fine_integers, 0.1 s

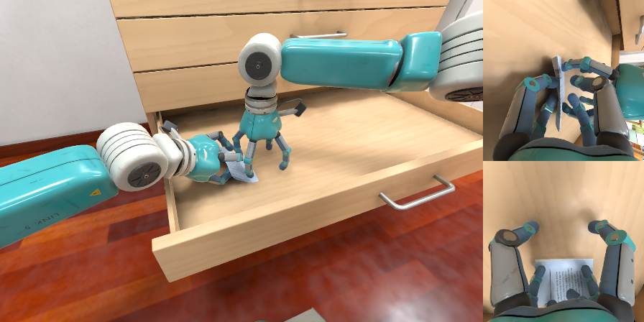R 504 -201 300, 0 -5 -100, -67 74 -4, 91, tips 0 -53 123, 53 0 123, 0 52 123, -53 0 123. L 506 -127 319, 42 -73 -54, 63 -19 75, 29, tips 0 22 124, 19 0 122, 0 -20 122, -18 0 123. Camera 164 -29 607, 72 -27 -64, -34 -94 0
50406,-20084,29987,11197,-29127,775,9065,0,-5254,12325,5269,0,12338,0,5152,12318,-5260,0,12310,50621,-12730,31860,18811,10178,271,2883,0,2244,12359,1874,0,12248,0,-1979,12232,-1815,0,12252

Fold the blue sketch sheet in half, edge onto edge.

50417,-20134,29963,11181,-29118,836,8943,0,-5261,12322,5304,0,12336,0,5022,12331,-5145,0,12320,50589,-12661,31789,18823,10195,261,6957,0,4144,12259,4174,0,12248,0,-4179,12232,-4115,0,12252
